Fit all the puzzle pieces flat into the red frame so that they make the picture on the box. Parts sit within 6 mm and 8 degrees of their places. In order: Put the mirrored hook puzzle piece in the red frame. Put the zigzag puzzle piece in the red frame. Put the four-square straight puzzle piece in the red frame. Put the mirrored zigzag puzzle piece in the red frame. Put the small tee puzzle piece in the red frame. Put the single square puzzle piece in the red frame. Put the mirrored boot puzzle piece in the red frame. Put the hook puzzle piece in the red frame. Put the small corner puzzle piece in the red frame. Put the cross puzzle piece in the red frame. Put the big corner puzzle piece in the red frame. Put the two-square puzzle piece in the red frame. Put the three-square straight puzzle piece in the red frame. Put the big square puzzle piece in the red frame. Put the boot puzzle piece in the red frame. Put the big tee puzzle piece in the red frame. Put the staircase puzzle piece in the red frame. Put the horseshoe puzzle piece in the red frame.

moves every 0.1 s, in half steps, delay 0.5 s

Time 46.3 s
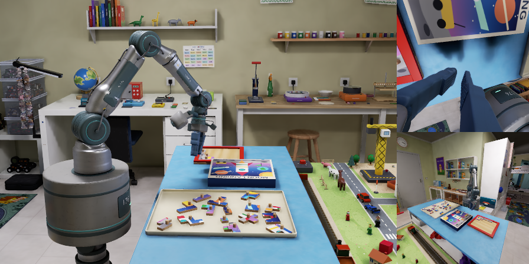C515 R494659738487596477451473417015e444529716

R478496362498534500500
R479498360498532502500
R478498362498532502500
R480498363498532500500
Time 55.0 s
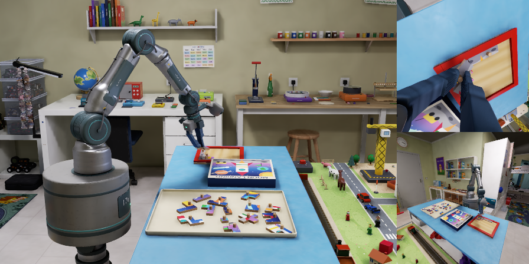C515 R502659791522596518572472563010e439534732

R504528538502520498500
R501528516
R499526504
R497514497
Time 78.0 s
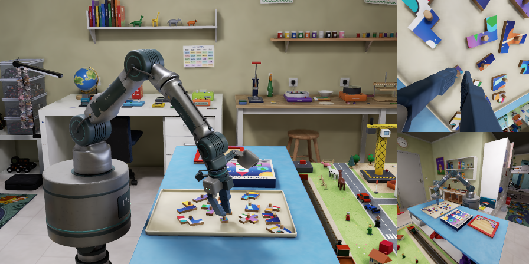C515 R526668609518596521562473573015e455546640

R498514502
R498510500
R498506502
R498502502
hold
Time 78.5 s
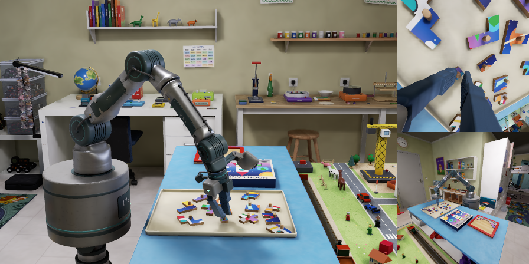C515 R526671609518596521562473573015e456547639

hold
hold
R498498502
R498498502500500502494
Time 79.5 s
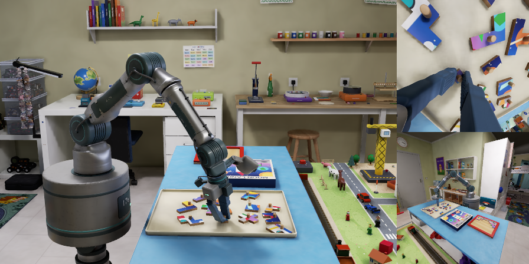C515 R526673609517596521563473573015e457549638

R500488502
R500474502
R499462504
R498452512
R499450526500502500500
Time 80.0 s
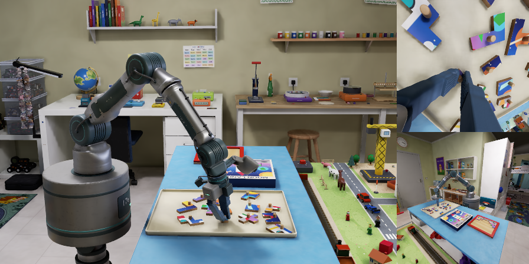C515 R526673609518596521563473573010e457548638

R499452553
R499458582500504498500
R499470610502504498500
R498484626502504498500
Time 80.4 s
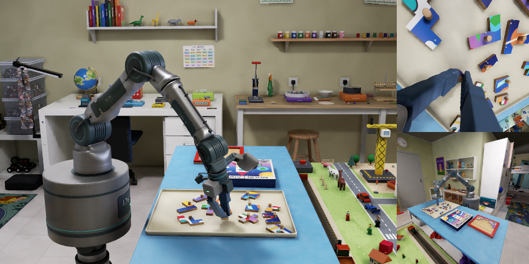C515 R526668609518596521563473573010e455545640

R498494633502504500500
R498496635500504500500
R500496635500504498500
R498496635500506498500
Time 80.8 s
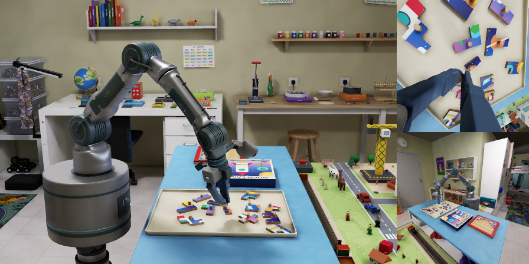C515 R526660621519596520564472572010e451537650

R498496633502506498500
R498496633502504498500
R498498633502504498500
R498498633502504498500
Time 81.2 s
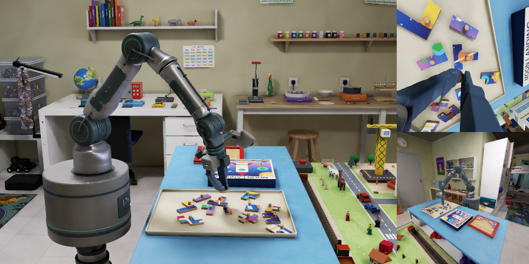C515 R526659648519596520566472570010e450530663

R498498633502504498500
R498496633502504498500
R500496633502504498500
R500496633502504498500
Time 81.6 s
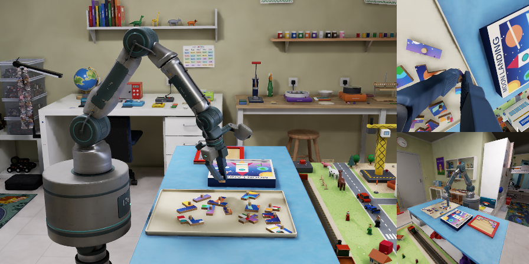C515 R525659675521596520568471567010e448527676

R500496633502504498500
R498496633502504498500
R499498631502504498500
R499498631502506498500
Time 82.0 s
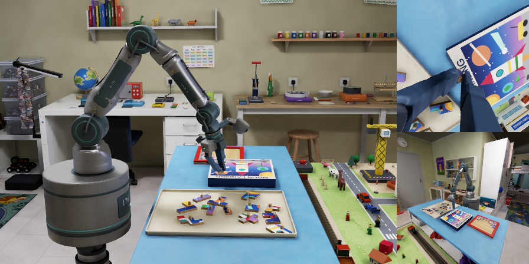C515 R525659702522595520571470564010e448526689

R501498631502506498500
R500496633503504497500
R498496633502504498500
R498496633502504498500
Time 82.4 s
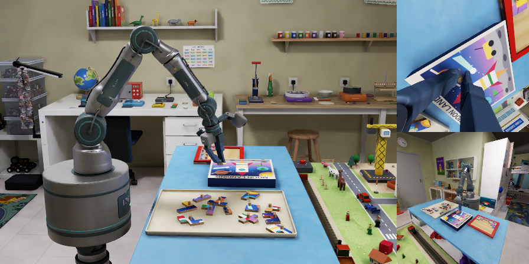C515 R525659729524595519572469562010e448528701

R499498631502504498500
R501498631505504497500
R501496631504504499500
R499496631502506498500
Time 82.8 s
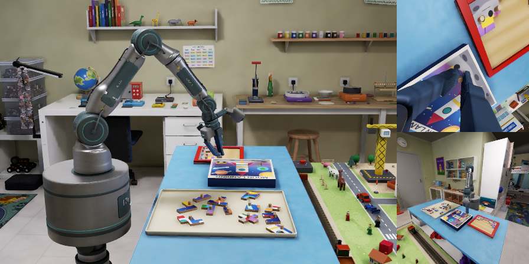C515 R525659756525595519574468559010e448532715

R499498631
R498500626503504497500
R499508612503504497500
R499516592502504498500
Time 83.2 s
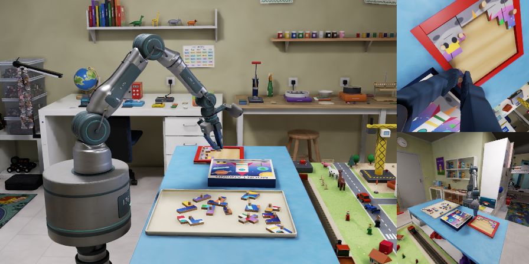C515 R525659783527594519576467556010e449538728

R499524563502504498500
R500526537
R499526516
R499524506
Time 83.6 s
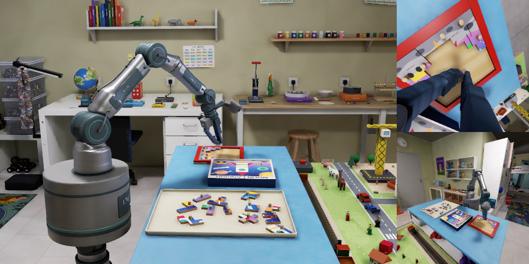C515 R525659809528594519578467553010e449549742

R496516499
R497504497502500498500
hold
hold
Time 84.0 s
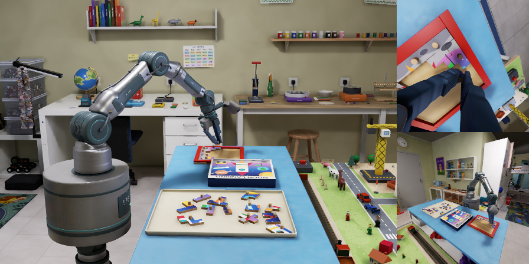C515 R525665821529594518579466551010e450556749

hold
hold
hold
R499496496
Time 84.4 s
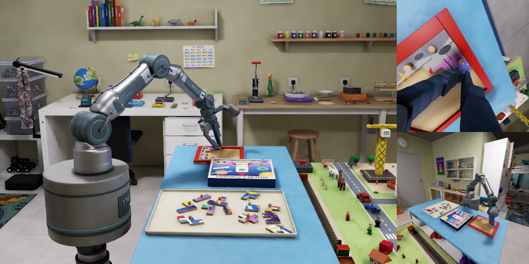C515 R524668821529594519578465551010e451557749

R497496493
hold
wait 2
R500502500499500504500
R500508502499500506500
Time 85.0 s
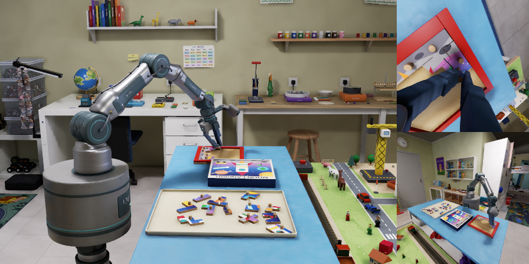C515 R525668821529594519578465551010e451557749

R500510502
R498510500
R496508499
R496508501
R496504501
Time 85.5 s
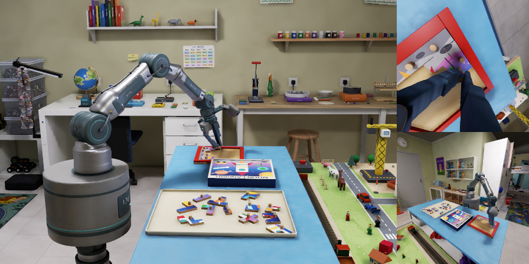C515 R525668821528594519579466551010e452558749

R498502500
hold
hold
R498498500500500500505
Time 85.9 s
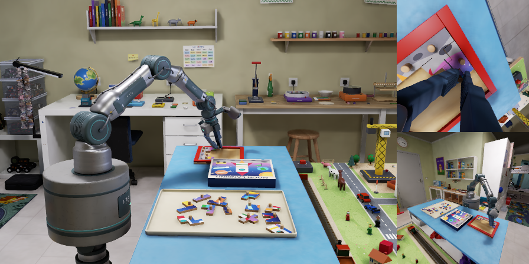C515 R525671821527594519579467551010e452560750

hold
hold
hold
hold
hold
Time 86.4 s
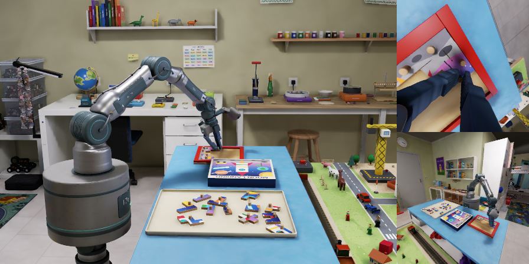C515 R524672822527594519579467551010e452560750

R498494498
R498490498
R498480498
R498468498
R500458490500496500500
R501452474500492500500
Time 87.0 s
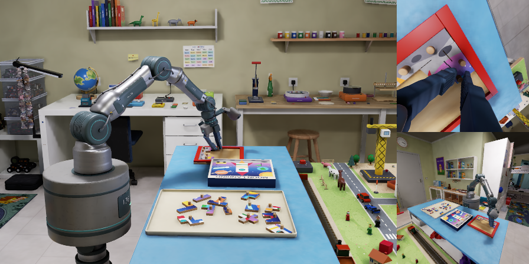C515 R525672822527594519579467551015e452560750

R505452448500486500500
R509460420498482500500
R514474395498478502500
R515486381498474502500
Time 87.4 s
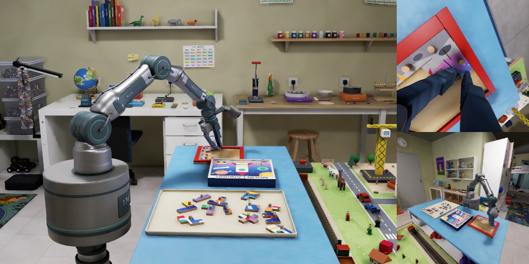C515 R525668821527594519579467551015e451557749

R517492373498474500500
R517496371498474500500
R515496370498474502500
R517498371498472502500
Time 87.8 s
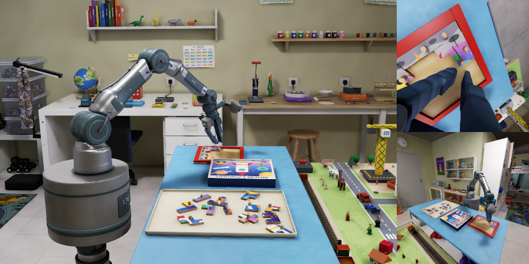C515 R526660810525595521573467560015e451548739

R517496373498472502500
R515498372498472500500
R515498372498474500500
R515498370498474502500
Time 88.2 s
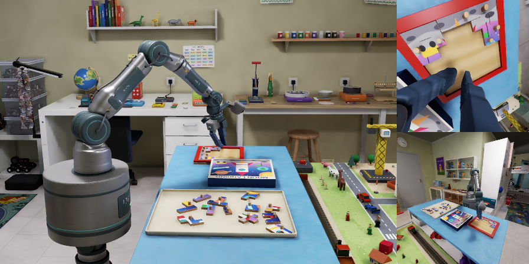C515 R530659785521595524561468572015e454540724

R517498371498472502500
R517498371498472502500
R515498372498474500500
R515498372498474500500
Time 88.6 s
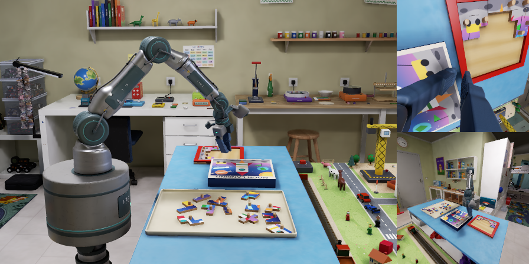C515 R534659759516595527546469583015e457537711

R515498372498474502500
R515498370498472502500
R517498371498472502500
R517496371498474500500
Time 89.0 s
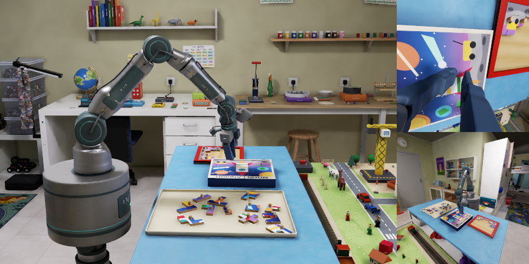C515 R538659733510595529530470591015e460537698

R517498373498474500500
R514500374498474500500
R515510383498474502500
R514518397498474502500
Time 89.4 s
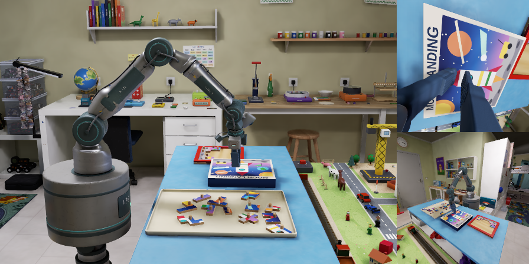C515 R542659707505595529512470595015e464539685

R509528420498476502500
R504534444498478502500
R500532469498484500500
R501524488498488500500
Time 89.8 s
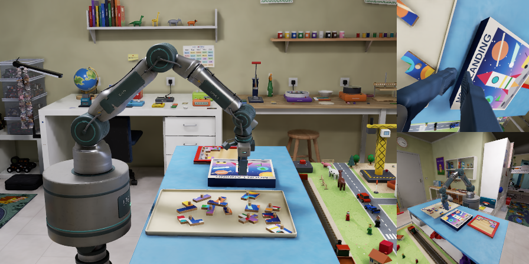C515 R546659681499596529494471596015e469545673

R498510498
hold
R498498502498500500500
hold
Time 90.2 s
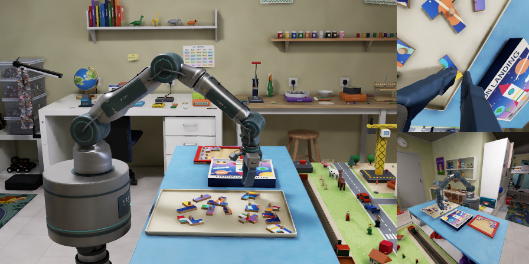C515 R548665666493596528479472593015e474553666

hold
R500504500
R500512502
R500518502
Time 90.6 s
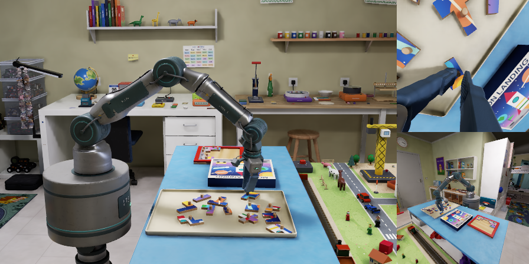C515 R548668665493596527475472593015e475554666

R498516502
R498514500
R498510500
R498508500
